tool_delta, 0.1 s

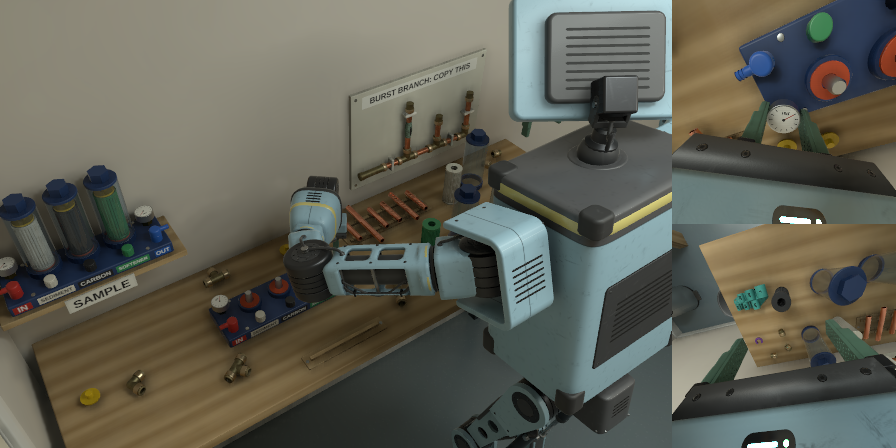R 532 920 1413, -1 100 -1, -85 -1 -53, 110. L -51 1127 1145, 0 100 0, -100 0 3, 40. Base. Camera 1190, -1 67 75, 100 2 0

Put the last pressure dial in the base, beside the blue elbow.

R499500501500500500500 L498500500499501555490 B500500500
